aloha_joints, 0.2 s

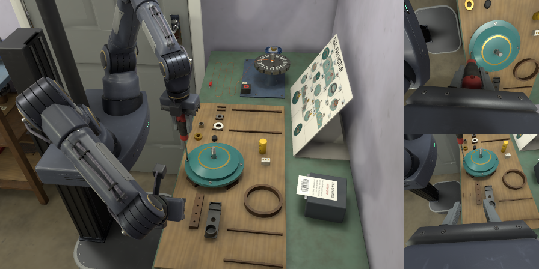R joints 50 26 9 78 15 93 -132, 389 -419 212, 1 71 -71, 100 -2 0, 50. L joints -50 42 -2 89 -13 65 135, 363 -112 200, 0 0 -100, 98 -19 0, 31. Torso joints 529. Base. Camera 605 -986 958, -15 74 -66, 99 15 -6
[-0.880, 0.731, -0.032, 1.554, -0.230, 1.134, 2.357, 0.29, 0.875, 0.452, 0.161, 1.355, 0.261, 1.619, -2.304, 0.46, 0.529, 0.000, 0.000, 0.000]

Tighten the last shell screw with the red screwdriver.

[-0.802, 0.732, 0.084, 1.568, -0.311, 1.137, 1.911, 0.00, 0.874, 0.452, 0.161, 1.354, 0.261, 1.620, -2.303, 0.46, 0.529, 0.000, 0.000, 0.000]
